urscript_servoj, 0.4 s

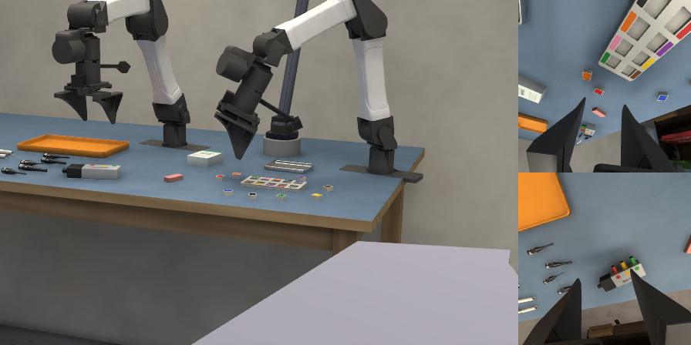R joints 1 26 72 83 91 -4, 399 -299 127, -1 -1 -100, -8 100 -1, 75. L joints 39 9 106 41 77 -22, 333 52 73, 16 -41 -90, 90 44 -4, 56. Camera 2053 961 487, -87 -44 -23, -45 89 2
servoj([0.0182, 0.4459, 1.2538, 1.4491, 1.5825, -0.0625]) # right
rq_move(0) # right
servoj([0.6799, 0.1646, 1.8558, 0.7172, 1.3491, -0.3820]) # left
rq_move(65) # left

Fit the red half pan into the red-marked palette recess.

servoj([0.7440, 0.2017, 1.9468, 0.5415, 1.2899, -0.5235]) # left
